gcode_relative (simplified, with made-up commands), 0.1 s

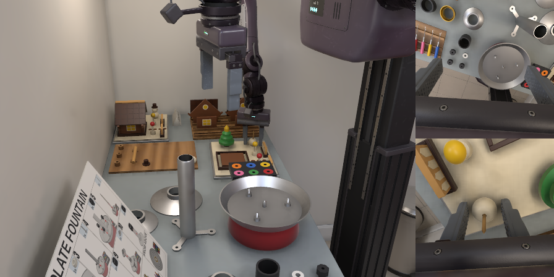R 125 -346 29, -1 1 -100, 81 -58 -1, 43. L 474 169 427, 0 0 -100, 0 -100 0, 110. Base. Camera 741 804 665, -32 -84 -43, -93 36 0

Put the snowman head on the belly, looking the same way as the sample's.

T1 G91 G1 X0.0 Y-0.5 Z4.2
